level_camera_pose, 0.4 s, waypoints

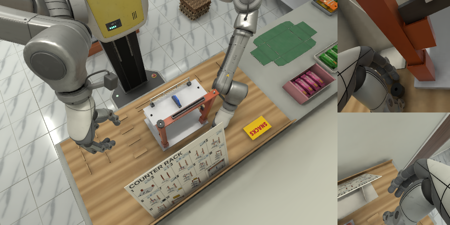R -159 458 134, 29 94 16, -39 27 -88, 37, tips 14 24 134, 26 77 136, 7 78 135, -11 43 71. L 216 886 288, 0 100 0, 43 0 90, 39, tips 14 -23 134, 26 -78 135, 7 -78 135, -11 -44 72. Base. Camera 1701, -2 92 38, 100 2 0
R460614283529594516461527412037t500500500i500500500m500500500r500500500 L554722322500600500543500590039t500500500i500500500m500500500r500500500 B500500500

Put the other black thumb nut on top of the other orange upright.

Rm500499500 L554722322500600500543500590037t500499500i500502500m500502500r500500499
